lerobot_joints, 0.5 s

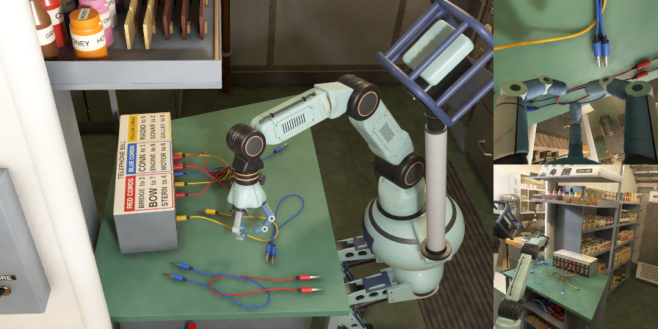R joints -33 17 67 8 76 -93, 471 342 75, -2 30 -95, -55 79 27, 28, tips 0 -22 133, 19 11 133, -19 11 133. Torso joints 47. Base. Camera 521 1277 1112, -4 -76 -65, -100 3 2
{"j1.pos": -33.1, "j2.pos": 17.1, "j3.pos": 67.4, "j4.pos": 8.5, "j5.pos": 75.7, "j6.pos": -93.5, "grip.pos": 20, "thumb_x.pos": 0.0, "thumb_y.pos": -21.7, "thumb_z.pos": 132.8, "index_x.pos": 19.3, "index_y.pos": 11.3, "index_z.pos": 132.8, "middle_x.pos": -19.3, "middle_y.pos": 10.8, "middle_z.pos": 132.7, "t1.pos": 47.1, "forward.pos": 0.0, "left.pos": 0.0, "turn_left.pos": 0.0}

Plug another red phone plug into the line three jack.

{"j1.pos": -42.8, "j2.pos": 23.0, "j3.pos": 60.8, "j4.pos": 3.5, "j5.pos": 87.7, "j6.pos": -125.9, "grip.pos": 20, "thumb_x.pos": 0.0, "thumb_y.pos": -21.7, "thumb_z.pos": 132.8, "index_x.pos": 18.9, "index_y.pos": 11.5, "index_z.pos": 132.8, "middle_x.pos": -19.4, "middle_y.pos": 10.9, "middle_z.pos": 132.7, "t1.pos": 47.1, "forward.pos": 0.1, "left.pos": 0.1, "turn_left.pos": 0.0}
